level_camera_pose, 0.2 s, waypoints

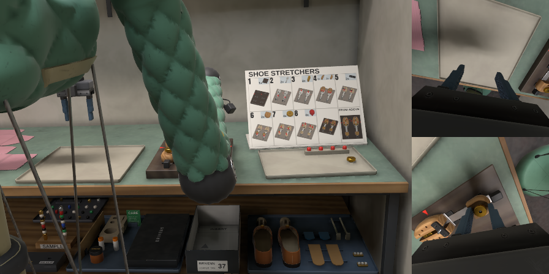R -10 427 1305, 0 100 0, -39 0 -92, 34. L -441 335 1413, 0 100 0, 100 0 -9, 70. Base. Camera 507, -1 29 96, 100 5 0
R498607576500600500461500408034 L390584603500600500600500491070 B500500500

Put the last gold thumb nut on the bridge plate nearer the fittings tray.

R498602576500600500462500408034
